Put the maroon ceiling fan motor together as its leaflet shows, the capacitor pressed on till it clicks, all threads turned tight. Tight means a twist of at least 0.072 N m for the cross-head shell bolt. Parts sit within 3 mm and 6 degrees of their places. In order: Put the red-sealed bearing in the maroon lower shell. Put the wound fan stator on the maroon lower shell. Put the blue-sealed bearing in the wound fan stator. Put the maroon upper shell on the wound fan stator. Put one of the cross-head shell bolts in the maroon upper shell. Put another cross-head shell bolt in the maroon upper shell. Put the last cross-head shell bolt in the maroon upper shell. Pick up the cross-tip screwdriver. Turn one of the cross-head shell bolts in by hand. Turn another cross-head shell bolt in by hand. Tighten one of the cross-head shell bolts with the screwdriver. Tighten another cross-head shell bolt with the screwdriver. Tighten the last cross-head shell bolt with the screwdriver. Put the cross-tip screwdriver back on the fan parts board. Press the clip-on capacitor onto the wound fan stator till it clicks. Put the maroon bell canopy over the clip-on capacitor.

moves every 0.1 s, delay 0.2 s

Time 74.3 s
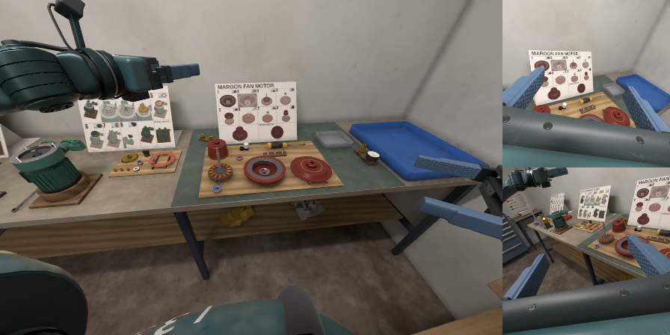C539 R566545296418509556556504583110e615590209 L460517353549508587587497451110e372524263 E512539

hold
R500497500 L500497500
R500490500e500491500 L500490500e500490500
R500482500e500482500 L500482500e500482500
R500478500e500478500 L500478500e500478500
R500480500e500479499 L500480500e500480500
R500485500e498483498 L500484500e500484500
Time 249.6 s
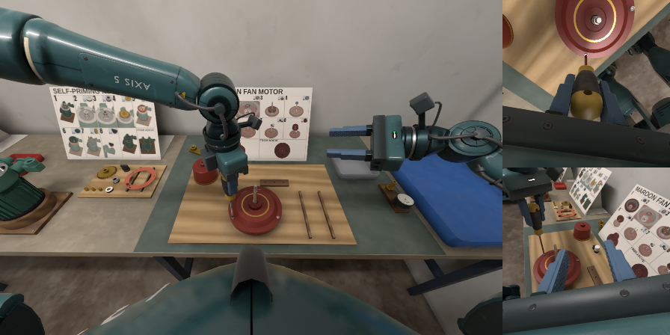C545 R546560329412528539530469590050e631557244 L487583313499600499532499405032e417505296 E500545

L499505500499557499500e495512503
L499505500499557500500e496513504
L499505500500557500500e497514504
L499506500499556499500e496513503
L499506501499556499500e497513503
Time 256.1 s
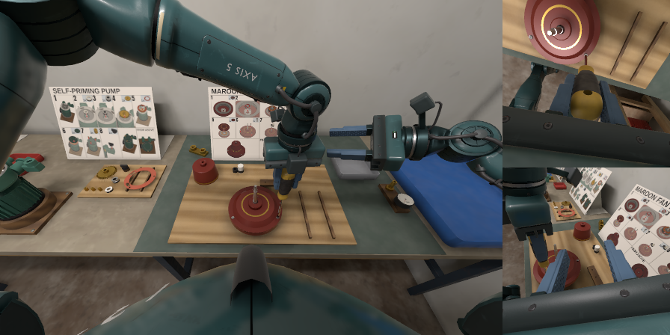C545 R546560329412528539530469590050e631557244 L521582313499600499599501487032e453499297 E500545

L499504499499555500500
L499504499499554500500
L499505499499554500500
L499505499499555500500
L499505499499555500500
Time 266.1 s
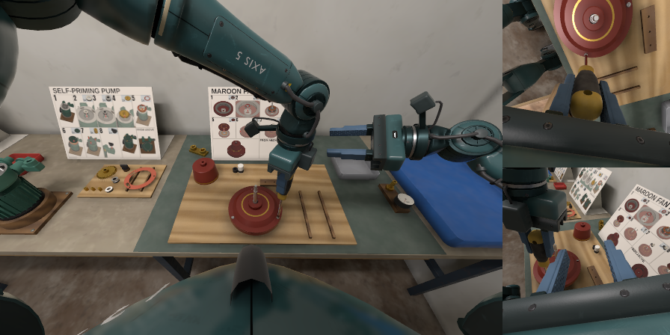C545 R546560329412528539530469590050e631557244 L520582313499600499554501584032e459489289 E500545

L500504500500523500500
L500504499500546500500
L500504499500554500500
L500504500500555500500
L500504500499556500500
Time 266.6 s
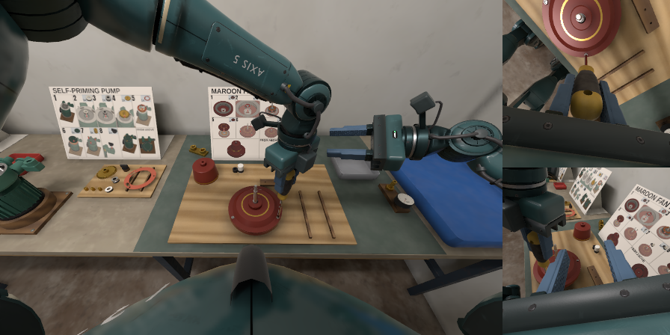C545 R546560329412528539530469590050e631557244 L521582313499600499589501546032e456493293 E500545

L499504500499555500500
L499504499499555500500
L499504499499555500500
L499504499499555500500
L499504499499555500500
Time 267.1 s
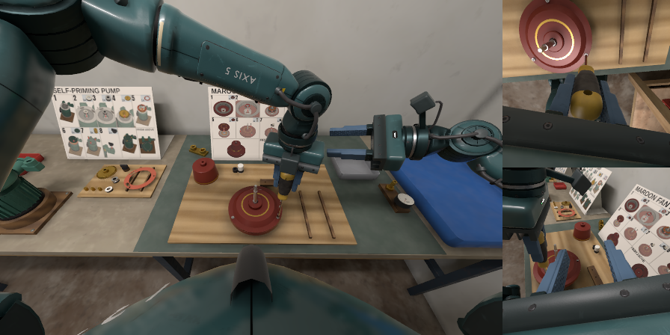C545 R546560329412528539530469590050e631557244 L521582312499600499586501449032e452501298 E500545

L499504499499555500500e494513507
L499504499499555500500e495512506
L499504499499556500500e495514506
L499504500498556500500e495515506
L499504500498555500500
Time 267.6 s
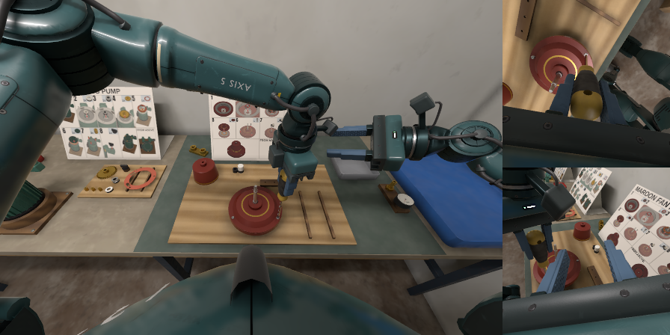C545 R546560329412528539530469590050e631557244 L521582312499600500502500400032e449508302 E500545

L499504500499555500500
L499504499499555500500
L499504500499555500500
L499504500498555500500
L499504500498555500500e498510503
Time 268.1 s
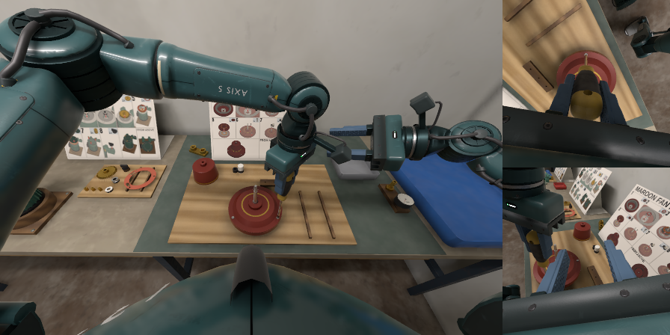C545 R546560329412528539530469590050e631557244 L520582312499600500417499445032e447514304 E500545

L499504500499555500500
L499504500499555500500
L499504500499555501500
L499503500499550501500
L499499500499525501500
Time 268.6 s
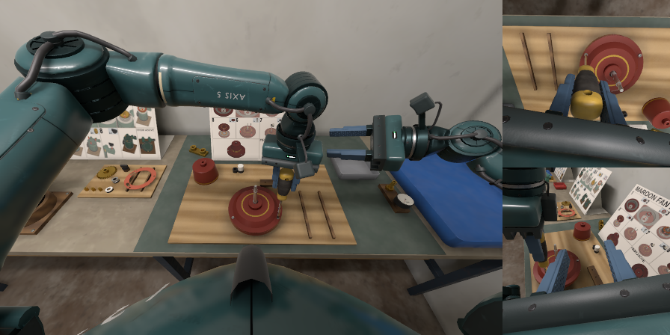C545 R546560329412528539530469590050e631557244 L520582313499600500409500541032e446519305 E500545

L499494500499495500500
L499493499499469500500e502491498
L499497499500453501500e502489497
L500500500500446501500
L501500500500445500500
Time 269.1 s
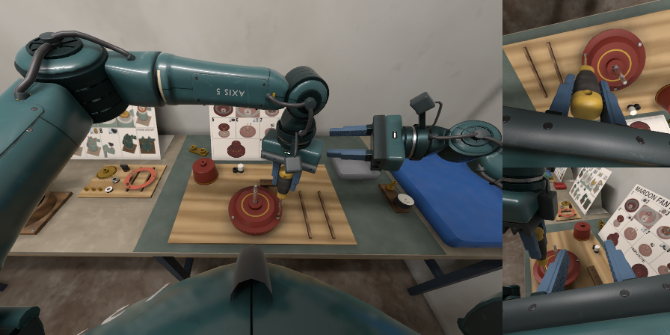C545 R546560329412528539530469590050e631557244 L520580312499600499403499523032e446517305 E500545

L500499500501445500500
L500499499501445500500e501487496
L501500499500445500500
L501500500500445500500
L500500500500445500500
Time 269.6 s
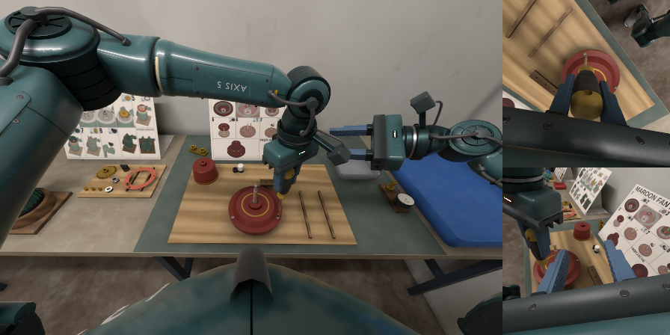C545 R546560329412528539530469590050e631557244 L520580312499600499430498428032e447511303 E500545

L500499500501445500500
L501499500501445500500e505486494
L501500500500445500500
L500500501500445500500
L500499501500445500500
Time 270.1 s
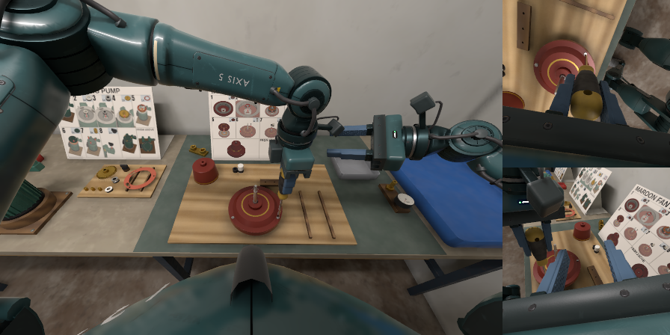C545 R546560329412528539530469590050e631557244 L520580312499600499527499404032e449505301 E500545

L500499500500445500500e507485492
L500500500500445501500
L500500500500445501500
L500499501501445500500
L500499501501445500500
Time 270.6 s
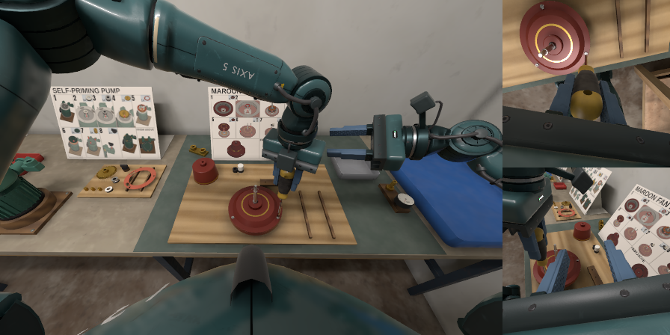C545 R546560329412528539530469590050e631557244 L520580312499600499597501474032e452498296 E500545

L500500500500446500500
L500500501500445500500e512485488
L500500501500447500500
L500504500500460500500
L499509500500475500500
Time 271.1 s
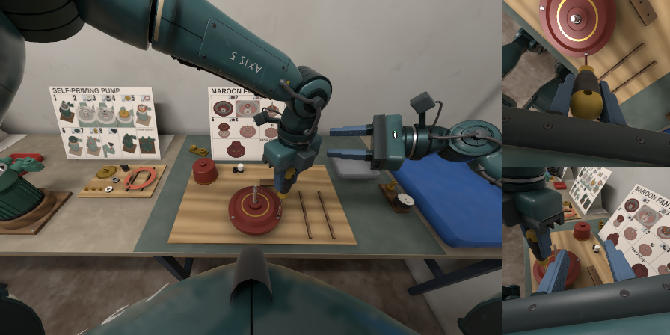C545 R546560329412528539530469590050e631557244 L520581313499600499573501569032e458490290 E500545

L499507500500488500500
L500503500
hold
hold
L500504500500523500500
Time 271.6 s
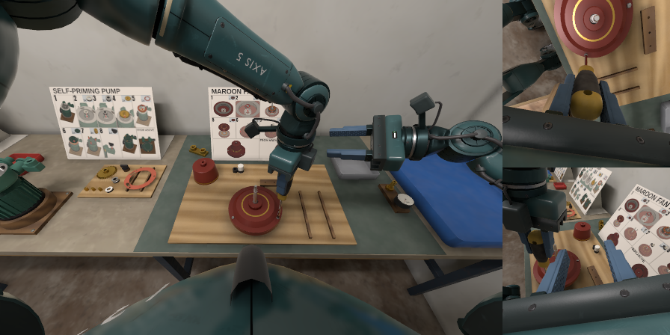C545 R546560329412528539530469590050e631557244 L520582313499600499554501584032e460490289 E500545

L500504500500546500500
L500504500500554500500
L500504500499555500500
L500504499499555500500
L499504499499555500500
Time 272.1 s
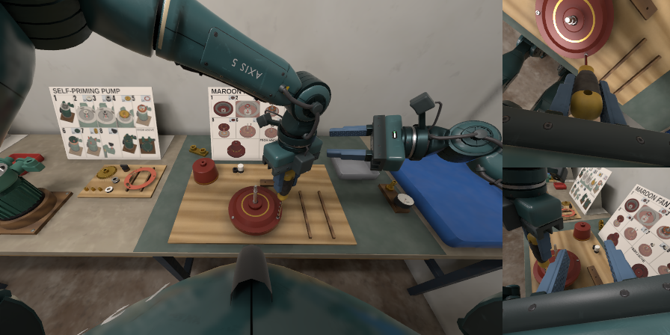C545 R546560329412528539530469590050e631557244 L521582313499600499596501527032e455495294 E500545

L499504499499555499500e491514509
L499504499499555500500
L500504499499556500500
L499504499499555500500
L499504499499555500500
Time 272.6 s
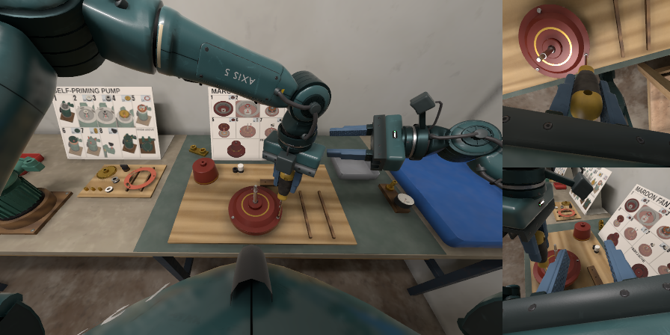C545 R546560329412528539530469590050e631557244 L521582312499600500574501433032e451502299 E500545

L499504499499555500500
L499504499499555500500e495513506
L499504500499555500500e495512505
L499504500498555500500e495515506
L499504500498555500500e495513505
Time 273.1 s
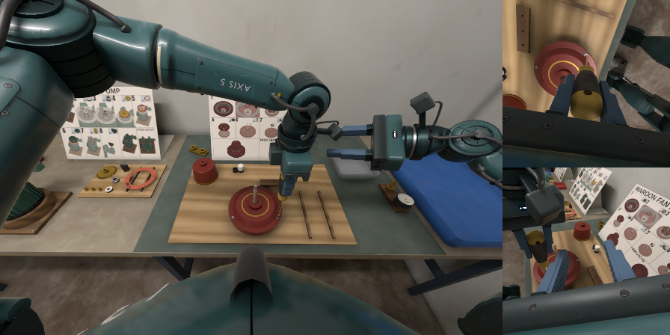C545 R546560329412528539530469590050e631557244 L520582312499600500483500401032e449508302 E500545

L499504499499555500500
L499504499499556500500
L499504500499556500500
L499504500498555500500
L499504500499555500500
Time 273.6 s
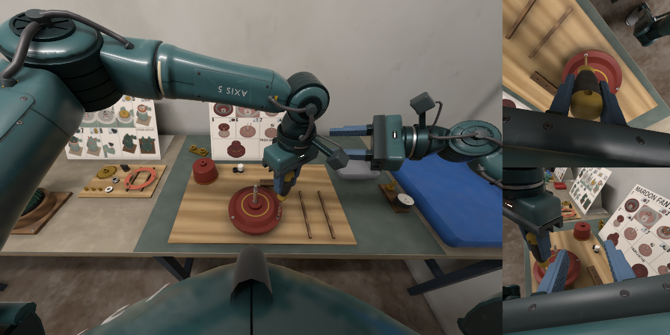C545 R546560329412528539530469590050e631557244 L520582312499600500407499463032e447514304 E500545

L499504500499555500500
L499504500499555501500e499508502
L499503500499550501500e500505501
L499499500499524501500
L499494500499494501500
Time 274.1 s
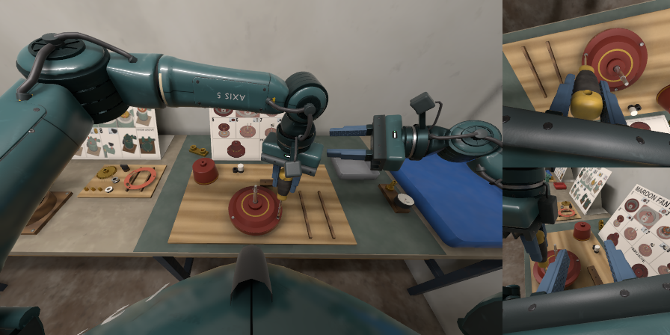C545 R546560329412528539530469590050e631557244 L520582313499600500418500557032e446518305 E500545

L499494500499469500500
L500497499499453500500
L500499500500447500500
L500499500501446500500
L500499499500445500500e502488497
